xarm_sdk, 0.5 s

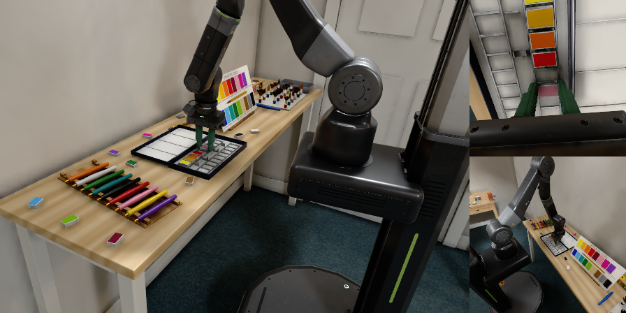R 466 -80 23, 0 0 -100, 99 -14 0, 31. Base. Camera 98 857 497, 24 -86 -45, -95 -31 7
arm.set_servo_cartesian([466.0, -80.2, 23.2, -180.0, 0.2, 81.9])
arm.set_gripper_position(236)
base.move(0.0, 0.0, 0.0)

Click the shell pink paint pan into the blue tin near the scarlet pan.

arm.set_servo_cartesian([466.9, -80.0, 26.6, -179.8, 0.0, 81.9])
arm.set_gripper_position(5)
